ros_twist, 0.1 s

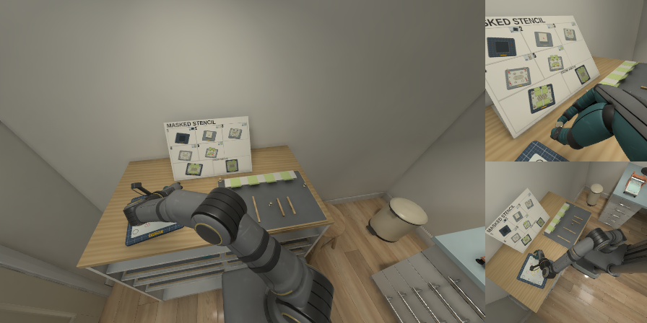R 502 364 112, 71 29 -65, 38 -93 0, 1, tips 13 29 105, 13 49 106, 5 37 57. Base. Camera 22 146 659, 73 -13 -68, -17 -99 0

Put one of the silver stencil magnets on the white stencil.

twist: {linear: {x: 0.016, y: 0.275, z: -0.066}, angular: {x: 0.00, y: 0.00, z: 0.83}}
gripper: {position: 0.000}
thumb: {thumb_x: 0.000, thumb_y: 0.000, thumb_z: 0.000}
index: {index_x: 0.000, index_y: 0.000, index_z: 0.000}
middle: {middle_x: 0.000, middle_y: 0.000, middle_z: 0.000}
cmd_vel: {linear: {x: 0.000, y: 0.000}, angular: {z: 0.00}}
